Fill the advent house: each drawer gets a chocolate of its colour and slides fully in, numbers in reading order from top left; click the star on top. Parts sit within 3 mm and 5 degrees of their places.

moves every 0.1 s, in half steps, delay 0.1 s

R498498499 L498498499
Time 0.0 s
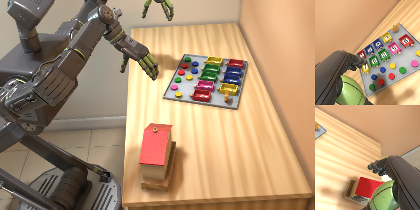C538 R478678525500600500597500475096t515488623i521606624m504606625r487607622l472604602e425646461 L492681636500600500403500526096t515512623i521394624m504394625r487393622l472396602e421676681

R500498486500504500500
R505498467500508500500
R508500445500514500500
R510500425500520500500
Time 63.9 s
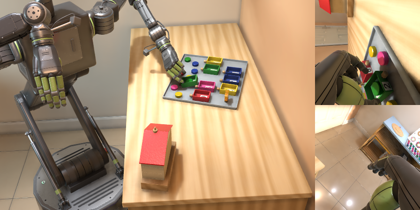C538 R423662477500600500529500404096t515488623i521606624m504606625r487607622l472604602e344636485 L518741609573567486518500598036t515489624i515418626m506456574r490460566l479461560e452678698

L498514499496498481500t500494500i500506500
L498520499498500489500t500497500i500502500
L498526499t500490499i500509499m500500498r500500498l500500499
L500518500500500500500t500496500i500501500m499500500r499500500l501500500
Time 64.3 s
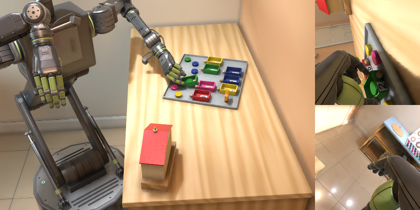C538 R423662477500600500529500404096t515488623i521606624m504606625r487607622l472604602e344636485 L518745609581557485517501598031t515485624i515421626m506456574r490460566l479461560e446689697

Lt501494499i501508499l500500499
Lt502485498i502516498m500500497r500500498l500500498
Lt503478496i503524495l501500497
Lr500500497
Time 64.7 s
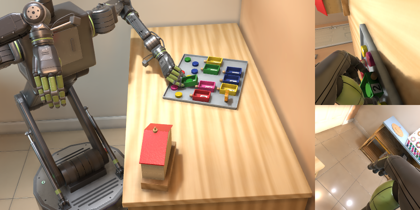C538 R423662477500600500529500404096t515488623i521606624m504606625r487607622l472604602e344636485 L518746609581557485517501598028t515483624i515423625m506456572r490460564l478461558e445690697

Lt502477495i502524494m500500497r500500497l501499498
L500498500i502524495m500500497l500500498
L501488498501500506500t503477495m500500497r500500497l500500498
L505478496504500512500m500500497l500500498
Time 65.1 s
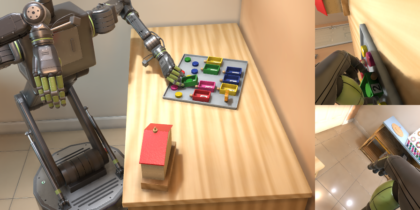C538 R423662477500600500529500404096t515488623i521606624m504606625r487607622l472604602e344636485 L518746609580558486517501599028t515483624i514423625m506456568r490460561l479460555e447688697

L506464495504500519500t502477495m500500497r500499497l500499498e549428499
Re500500500 L505456489504500527500e562406491
L503456475504500529500m500499498r500499498l500499498
L498464460505500525500
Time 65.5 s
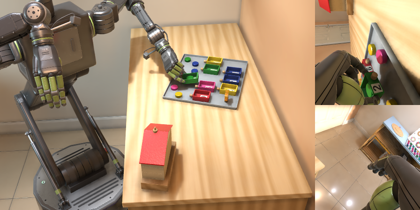C538 R423662477500600500529500404096t515488623i521606624m504606625r487607622l472604602e344636485 L519739608569571487517501599028t516483624i515424625m506456565r490459558l478459553e460669695

L492478441503500517500
L486490428502500508500t501477495m500500499r500499499l500499499
L483498418
L481502412
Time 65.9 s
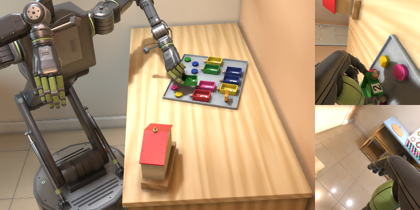C538 R423662477500600500529500404096t515488623i521606624m504606625r487607622l472604602e344636485 L516736595561579489517500599028t516483624i515424625m506455563r490458557l478458551e473675690

L478502408498500499500r499499499
L479502406
L479504403
L477506402
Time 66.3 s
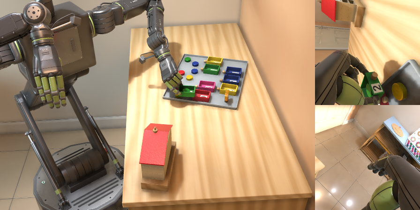C538 R423662477500600500529500404096t515488623i521606624m504606625r487607622l472604602e344636485 L512737575561579489517500598028t516483624i515424625m506455563r489457556l478458551e494679674

L476506404
L477506409
L480508426497502501500
L484512445
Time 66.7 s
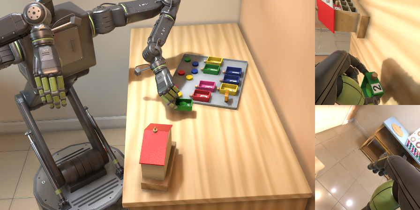C538 R423662477500600500529500404096t515488623i521606624m504606625r487607622l472604602e344636485 L508740555561579489517500598028t516483624i515424625m506455563r489457556l478458551e509674649

L490518472
L495524489
L498528499
L497526501t500482497i503518497
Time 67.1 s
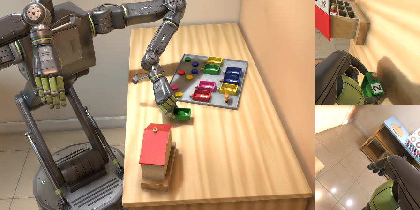C538 R423662477500600500529500404096t515488623i521606624m504606625r487607622l472604602e344636485 L507744549561579488518501598028t516483624i515424625m506455563r489457556l478458551e512675642

L497516501t500494499i501506499
Lt500501500i499499500
Lt500503500i499497500
Lt501505500i500496500
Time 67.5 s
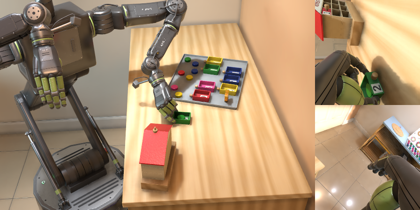C538 R423662477500600500529500404096t515488623i521606624m504606625r487607622l472604602e344636485 L506748549561579488518501598031t515485624i514421625m506455563r489457556l478458551e512676641

Lt500505500i500496500m500501505r500500503l501502504
Lt500503500m500502507r500501504l500501503
Lt499500500i500499500m500501507r501502507l501502505
Lm500500506r500501504l500501503
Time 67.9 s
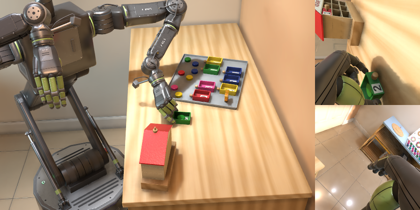C538 R423662477500600500529500404096t515488623i521606624m504606625r487607622l472604602e344636485 L506748549561579488518501598037t516490624i514417625m506457569r490458559l478459554e512676641

Lr500500503l500500503
Lm500499503r500500502l500500502
Lr500500502
Lm500500501r500500502l501500501
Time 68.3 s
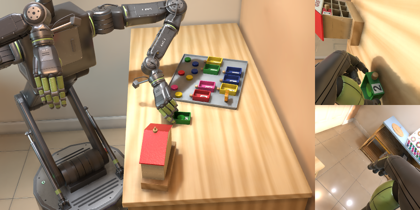C538 R423662477500600500529500404096t515488623i521606624m504606625r487607622l472604602e344636485 L506748549561579488518501598036t515489624i515417625m506456574r490459565l478460558e512676641

Ll501500501
Lr500501501
Ll500501501
L498498503
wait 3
L493482500
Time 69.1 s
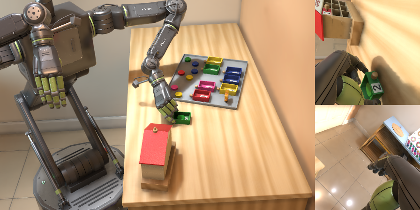C538 R423662477500600500529500404096t515488623i521606624m504606625r487607622l472604602e344636485 L506748550561579488518501598036t515489624i515417625m506457574r490460566l478461559e512676641

L492466504
L504464519501500498500
L519474532501500496500
L533492537501500496500
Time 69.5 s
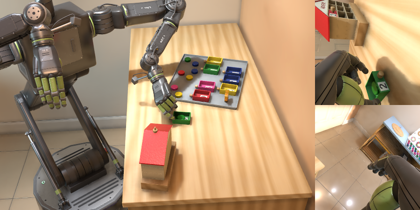C538 R423662477500600500529500404096t515488623i521606624m504606625r487607622l472604602e344636485 L507742552561578488518500598036t515489624i515417625m506457574r490460566l478461559e510674648

L535504534501500496500
L523506520
hold
hold
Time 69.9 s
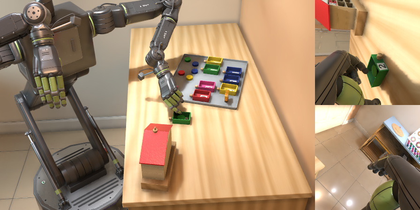C538 R423662477500600500529500404096t515488623i521606624m504606625r487607622l472604602e344636485 L513743558563577488518500598036t515489624i515417625m506457574r490460566l478461559e507675654

L497498501
hold
L498508499
L498516499
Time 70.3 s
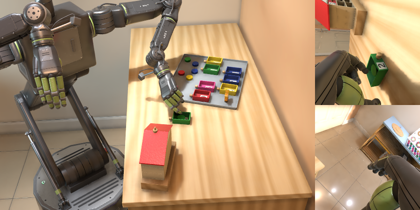C538 R423662477500600500529500404096t515488623i521606624m504606625r487607622l472604602e344636485 L513743558563577488518500598036t515489624i515417625m506457574r490460566l478461559e507675654

L498518499
L498512499
L504506498
L507500500
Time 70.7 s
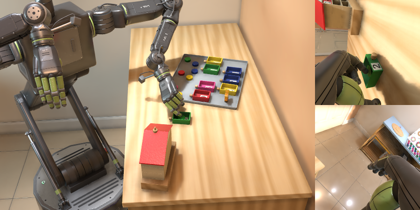C538 R423662477500600500529500404096t515488623i521606624m504606625r487607622l472604602e344636485 L513746557563577488518500598036t515489624i514417625m506457574r490460566l478461559e508676652

L506500502i501500500
Li501501500
hold
Li501501500
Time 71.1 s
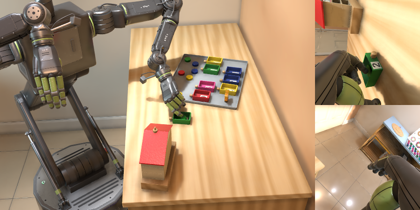C538 R423662477500600500529500404096t515488623i521606624m504606625r487607622l472604602e344636485 L514747557563577488518500598036t515489624i515417625m506457574r490460566l478461559e508676653

L498496499
L497484501
L493472495i501501500
L475472480
L458478466i499500500
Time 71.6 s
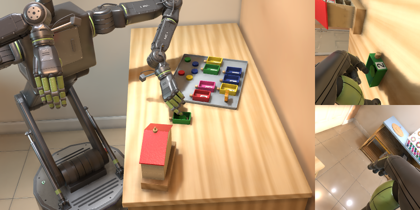C538 R423662477500600500529500404096t515488623i521606624m504606625r487607622l472604602e344636485 L512743556563577488518500598036t515489624i516418625m506457574r490460566l478461559e508675652

L458488466i499500500
L468492473
L483496486
L492498497
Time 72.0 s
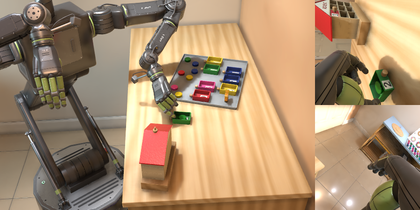C538 R423662476500600500529500404096t515488623i521606624m504606625r487607622l472604602e344636485 L506741550563577489518500598036t515489624i515418625m506457574r490460566l478461559e511675643

hold
hold
L503512499
L507526497t500494500i500506500
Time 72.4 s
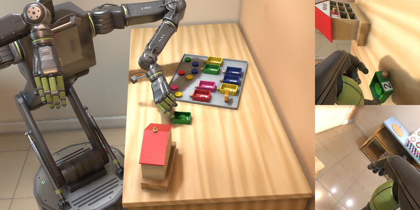C538 R423662477500600500529500404096t515488623i521606624m504606625r487607622l472604602e344636485 L506742550563577489518500598036t515489624i515418625m506457574r490460566l478461559e512675642

L504530498t500497500i500503500
L500528500t501490499i501510499m500500498r500499499l501499499
L497516501t500501500i500501500m501500500r500500501l501500500
Lt501492499i501508499m500500499r500500499
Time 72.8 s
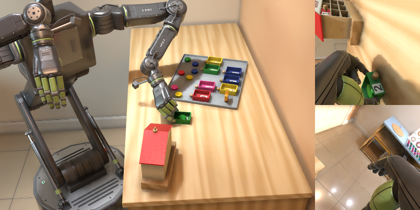C538 R423662477500600500529500404096t515488623i521606624m504606625r487607622l472604602e344636485 L507748549563576489518500598031t514485624i515422625m506457573r490460566l479461559e512677640

Lt502483498i502516498m500500497r500500497l500500498
Lt503476495i503523495
Lt502477496m500500497r500500497l501500497
Lt502476495i502523495m500500497r500500497l501499498
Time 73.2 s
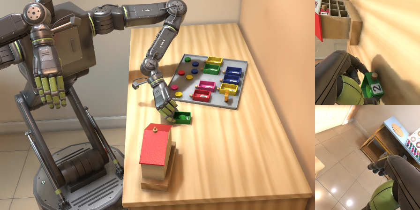C538 R423662477500600500529500404096t515488623i521606624m504606625r487607622l472604602e344636485 L507748549563577489518500598028t515483624i515424625m506456570r490460563l479461557e512677640

L497496501m500500497l501499498
L497480501m500500497r500500497l500500498
L497462498i503523495m500500497l500500498
L480444486498500499500m500500497r500499497l500500498
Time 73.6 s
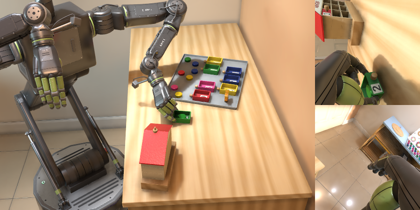C538 R423662477500600500529500404096t515488623i521606624m504606625r487607622l472604602e344636485 L507744549563577489518500598028t515483624i514424625m506456566r490460559l479460554e512676641

L458440473
L436452459m500499498l500499498
L422468447
L414478441500500500500r500499499e509490370
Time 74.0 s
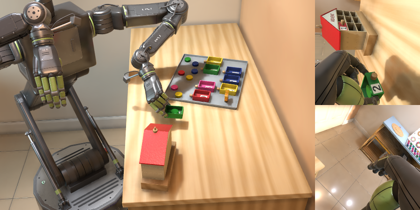C538 R423662477500600500529500404096t515488623i521606624m504606625r487607622l472604602e344636485 L495735541563576488518500598028t515483624i514424625m506456564r490459557l478459552e515674627

L414478441e498488365
L416476442498500499500e487492370
L417478441r499499499l500499500e474496371
L420480436e464496376
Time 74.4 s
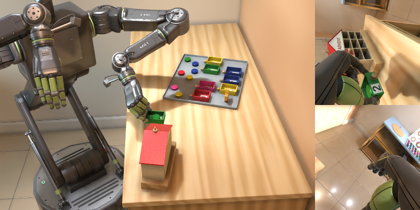C538 R423662477500600500529500404096t515488623i521606624m504606625r487607622l472604602e344636485 L477730528564576488518500598028t515483624i514424625m506455563r490458556l478459551e512672599

L425480432e458498389
L432482427e454498401
L440478421e449490412
Re498494499 L452482414e450492425
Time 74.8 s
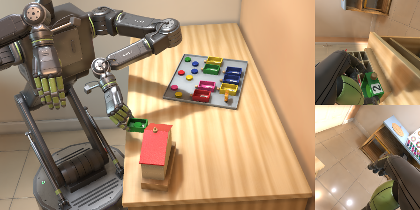C538 R423662477500600500529500404096t515488623i521606624m504606625r487607622l472604602e344637485 L462727512564576488518500598028t515483624i514424625m506455563r490457556l478458551e502671576

L464486410e454498437
L486486411e463500455
L505492421e473504469
L523490448e495496494
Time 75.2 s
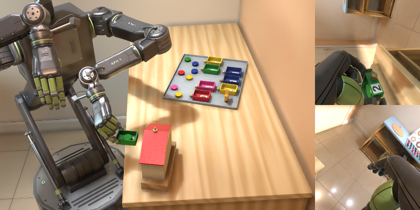C538 R423662476500600501529501404096t515488623i521606624m504606625r487607622l472604602e344637485 L458725493564576489518500598028t515483624i514424625m506455563r490457556l478458551e493671565

L531494475496502499500
L525502495
hold
hold
